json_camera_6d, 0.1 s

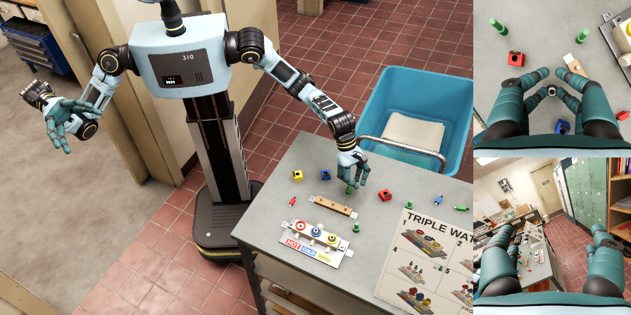R -424 -80 1054, 74 49 -47, -60 80 -11, 112, tips 19 -66 131, 19 66 131, -19 66 131, -19 -66 131. L 401 82 1329, 33 86 39, -89 42 -18, 8, tips 19 12 131, 19 -12 131, -19 -13 132, -19 13 131. Base. Camera 2080, -15 -65 -75
{"right": {"position": [-0.424, -0.080, 1.054], "rotation": [-0.322, -0.364, -0.874, -0.596, 0.795, -0.111], "gripper": 0.112, "thumb": [0.019, -0.066, 0.131], "index": [0.019, 0.066, 0.131], "middle": [-0.019, 0.066, 0.131], "ring": [-0.019, -0.066, 0.131]}, "left": {"position": [0.401, 0.082, 1.329], "rotation": [0.324, 0.287, -0.901, -0.887, 0.423, -0.185], "gripper": 0.008, "thumb": [0.019, 0.012, 0.131], "index": [0.019, -0.012, 0.131], "middle": [-0.019, -0.013, 0.132], "ring": [-0.019, 0.013, 0.131]}, "base": [0.000, 0.000, 0.000]}

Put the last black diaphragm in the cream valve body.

{"right": {"position": [-0.424, -0.080, 1.054], "rotation": [-0.322, -0.364, -0.874, -0.595, 0.796, -0.112], "gripper": 0.112, "thumb": [0.019, -0.066, 0.131], "index": [0.019, 0.066, 0.131], "middle": [-0.019, 0.066, 0.131], "ring": [-0.019, -0.066, 0.131]}, "left": {"position": [0.344, 0.117, 1.310], "rotation": [0.229, 0.326, -0.917, -0.935, 0.336, -0.114], "gripper": 0.008, "thumb": [0.019, 0.012, 0.131], "index": [0.019, -0.012, 0.131], "middle": [-0.019, -0.009, 0.130], "ring": [-0.019, 0.010, 0.130]}, "base": [0.000, 0.000, 0.000]}
